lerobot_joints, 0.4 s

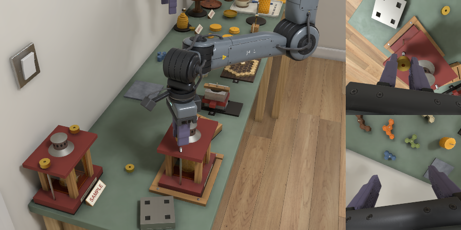R joints -35 0 9 136 24 -103 -31, 218 -326 268, 0 0 -100, 0 100 0, 94. L joints -3 6 5 100 40 -100 135, 392 365 205, 0 0 -100, 0 -100 0, 26. Torso joints 787. Base. Camera 639 1112 869, -23 -76 -60, -96 29 0
{"right_j1.pos": -34.8, "right_j2.pos": -0.5, "right_j3.pos": 9.5, "right_j4.pos": 136.1, "right_j5.pos": 23.7, "right_j6.pos": -102.6, "right_j7.pos": -31.3, "right_grip.pos": 100, "left_j1.pos": -3.1, "left_j2.pos": 6.3, "left_j3.pos": 5.3, "left_j4.pos": 100.4, "left_j5.pos": 40.0, "left_j6.pos": -100.1, "left_j7.pos": 135.4, "left_grip.pos": 28, "t1.pos": 787.3, "forward.pos": 0.0, "left.pos": 0.0, "turn_left.pos": 0.0}

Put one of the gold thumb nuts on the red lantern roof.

{"right_j1.pos": -34.9, "right_j2.pos": -0.5, "right_j3.pos": 9.5, "right_j4.pos": 136.1, "right_j5.pos": 23.7, "right_j6.pos": -102.6, "right_j7.pos": -31.3, "right_grip.pos": 100, "left_j1.pos": -2.8, "left_j2.pos": 5.2, "left_j3.pos": 6.2, "left_j4.pos": 98.7, "left_j5.pos": 39.9, "left_j6.pos": -98.3, "left_j7.pos": 134.4, "left_grip.pos": 18, "t1.pos": 787.3, "forward.pos": 0.0, "left.pos": 0.0, "turn_left.pos": 0.0}
